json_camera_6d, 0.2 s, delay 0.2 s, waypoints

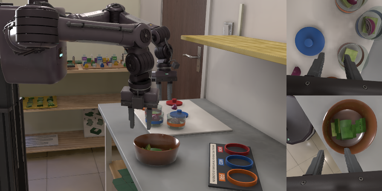R -8 92 1051, 1 90 43, 98 7 -16, 42. L 97 9 1517, 2 100 7, -88 5 -46, 40. Base. Camera 490, 2 -97 -25
{"right": {"position": [-0.008, 0.092, 1.051], "rotation": [0.177, -0.421, 0.890, 0.984, 0.067, -0.164], "gripper": 0.042}, "left": {"position": [0.097, 0.009, 1.517], "rotation": [0.466, 0.054, -0.883, -0.885, 0.054, -0.463], "gripper": 0.040}, "base": [0.000, 0.000, 0.000]}

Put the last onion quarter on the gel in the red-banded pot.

{"right": {"position": [-0.008, 0.092, 1.050], "rotation": [0.178, -0.421, 0.890, 0.984, 0.068, -0.164], "gripper": 0.042}, "left": {"position": [0.141, 0.005, 1.629], "rotation": [0.193, -0.030, -0.981, -0.981, 0.011, -0.194], "gripper": 0.040}, "base": [0.000, 0.000, -0.001]}
